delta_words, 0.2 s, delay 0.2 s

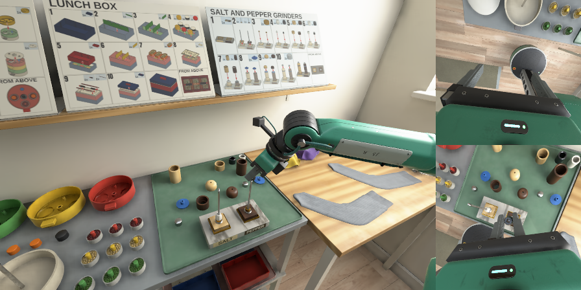R 104 356 434, -39 87 30, 61 0 79, 20. L -460 232 29, 0 100 0, 93 0 37, 110. Base. Head -22 30. Camera 568, 0 50 86, 100 0 0

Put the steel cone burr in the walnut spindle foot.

R down 32 close 20 L right 0 B500500500 E500500
